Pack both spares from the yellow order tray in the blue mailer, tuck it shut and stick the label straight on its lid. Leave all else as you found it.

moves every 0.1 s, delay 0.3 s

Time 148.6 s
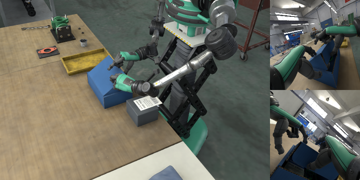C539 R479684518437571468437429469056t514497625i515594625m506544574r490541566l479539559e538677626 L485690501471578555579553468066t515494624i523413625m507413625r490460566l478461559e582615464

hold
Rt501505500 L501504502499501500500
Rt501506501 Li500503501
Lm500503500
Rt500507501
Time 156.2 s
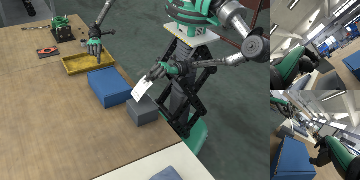C539 R455681540507577436507436424024t515520625i515575625m506544574r490540566l479539560e481628658 L517673490425553462548585524000t516459623i525450625m507449625r490459557l479460552e616623467

L459500532
L459500532500499500500
L460500531e455523519
L460501531e457518521
L462501529e461515522
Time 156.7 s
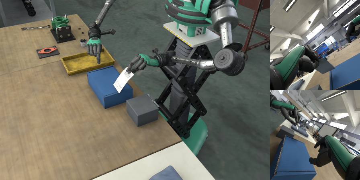C539 R455681540507577436507436424024t515520625i515575625m506544574r490540566l479539560e481628658 L493673509425553462547585524000t516459623i525450625m507449625r490458556l478458551e594640471

L471500523
L481499515
L491499507
hold
hold
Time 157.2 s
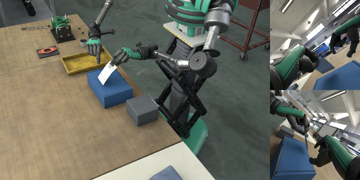C539 R455682540507577436507436424024t515520625i515575625m506544574r490540566l479539560e481628658 L474674524425553461547585525000t516460623i525450625m507449625r490458556l478458551e573650482

hold
hold
L501507501500499501500
L503514501501498501500
L504517501502498501500
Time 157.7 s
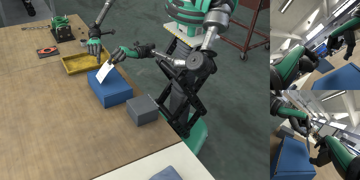C539 R455681540507577436507436424024t515520625i515575625m506544574r490540566l479539560e481628658 L472674526425553461547584525000t516459623i525450625m507449625r490458556l478458551e571651484

R501500499 L505516502
R505501491 L506514503500499500500
R510502481 L507514503
R514504472 L507514503e500503504
R516505468 L507515503
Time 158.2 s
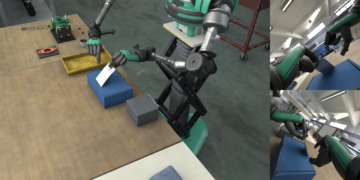C539 R455681540507577436507436424024t515520625i515575625m506544574r490540566l479539560e481628658 L473679527425553460546585527000t516459623i525450625m507449625r490458556l478458551e571654487

R517505466 L506514503
R518506468 L506514503
R517511476 L505513503
R514515485 L504512503
R509515493 L503507502
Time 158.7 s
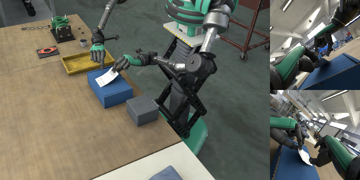C539 R461683528507577436507436424024t515520625i515575625m506544574r490540566l479539560e479632648 L476687528426553460546585528000t516459623i525450625m507449625r490458556l478458551e572656489

R504512498
R502510501
R501509501
R502506501
Rt500497500
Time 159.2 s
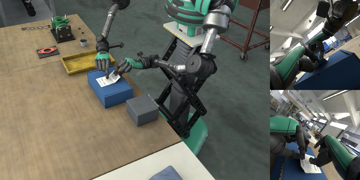C539 R467690518507577436507436424024t515520625i515575625m506544574r490540566l479539560e481638641 L478693529426553459546585528000t516460623i525450625m507449625r490458556l478458551e573658491

Rt500495500
Rt500494500
R500502500t500493500 Lt502489496i497509496m499507496r500499500
R501507501 Lt501496499i499503499m499502499
R502511501t499492501 L500498500t500501500i500499500m500499500r500501500
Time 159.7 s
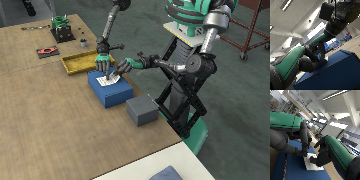C539 R468692518506577436507436424021t515523624i515575625m506544574r490540566l479539560e482639641 L478693529426553459546585528000t516460623i525450625m507449625r490458556l478458551e573658491

R502510501 L501497501t500501500i500498500m500498500r500501500
R502509500t500488502 L501497501t500501500i500497500m500498500
Rt500485503 L502498501t500500499i500497500m500497500
Rt500483503 L502499501t501503499i500493500m500493500r500500501l500501501
Rt500482503 L503499501t501507499i500489500m500490500r500502503l500501503
